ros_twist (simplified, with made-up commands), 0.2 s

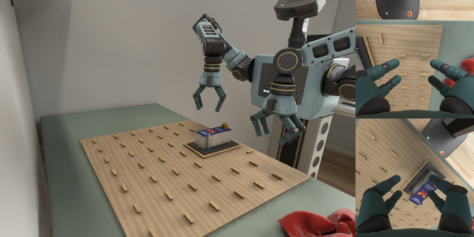R 388 -107 146, 0 0 -100, -66 75 0, 55, tips 18 -36 131, 19 35 131, -19 36 131, -19 -36 131. L 380 178 115, 0 0 -100, -1 100 0, 54, tips 19 35 118, 19 -35 118, -19 -35 118, -19 35 118. Base. Camera 927 516 357, -51 -80 -31, -85 53 3

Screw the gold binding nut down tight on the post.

finished: true
